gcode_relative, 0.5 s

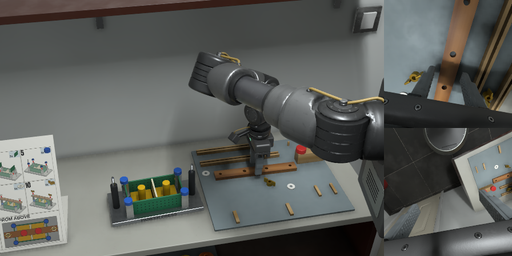R 381 -62 450, 0 0 -100, 0 100 0, 110. L 501 351 39, 0 0 -100, 98 18 0, 48. Base. Camera -712 527 1066, 81 2 -59, 1 -100 -1

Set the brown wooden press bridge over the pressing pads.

T2 G91 G1 X0.0 Y-0.3 Z-13.4
